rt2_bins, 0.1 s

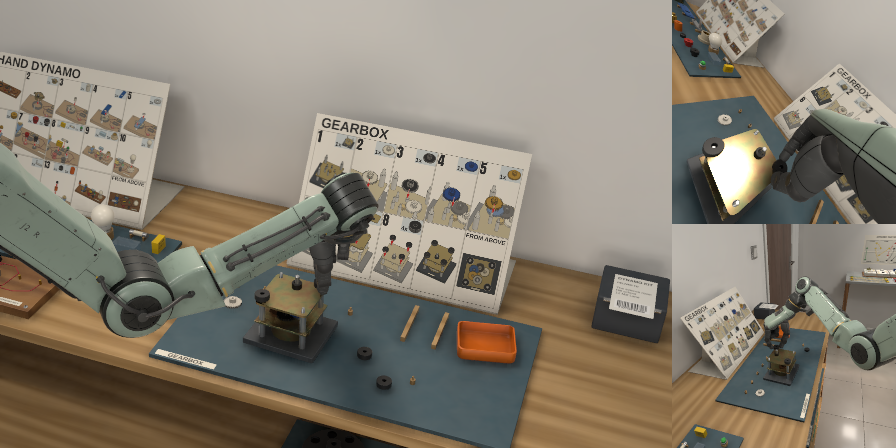R 554 -388 980, 1 1 -100, 94 35 1, 9, tips 20 37 148, 21 77 150, 8 54 76, -14 51 68. Camera -777 -712 1944, 83 19 -53, 25 -97 4

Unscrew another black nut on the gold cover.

0 128 128 128 129 128 115 233 128 128 128 128 128 128 128 128 128 128 128 128
